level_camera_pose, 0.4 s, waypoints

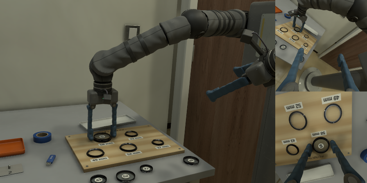R -107 398 922, 0 100 0, -91 0 -42, 68. L 261 161 776, -40 49 78, 68 -41 60, 124. Camera 429, 1 25 97, 100 -5 0
R473599480500600500409500458068 L565540444460549578568459560124

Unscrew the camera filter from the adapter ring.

R473599480500600500408500460056
